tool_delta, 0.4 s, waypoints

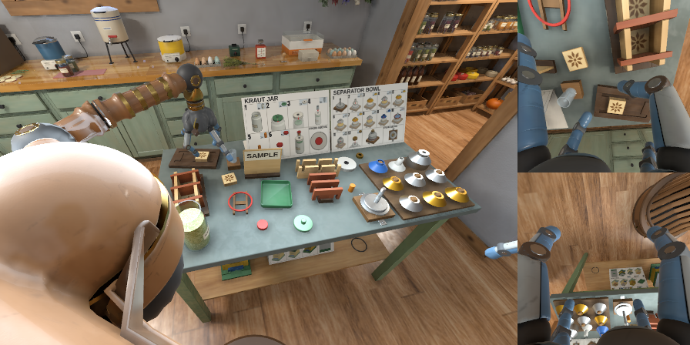R 607 453 145, 0 100 0, -79 0 61, 195, tips 0 -110 179, 109 0 179, 0 109 179, -109 0 179. L -222 539 705, 1 100 0, -63 0 -78, 76, tips 0 48 179, 144 0 159, 0 -48 179, -144 0 159. Base. Head 37 44. Camera 684, 0 70 72, 100 0 0

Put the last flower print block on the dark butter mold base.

R500500500500500500500r500500500 L569515518499501550499t500500500i502500498m500501500r498500498 B500500500
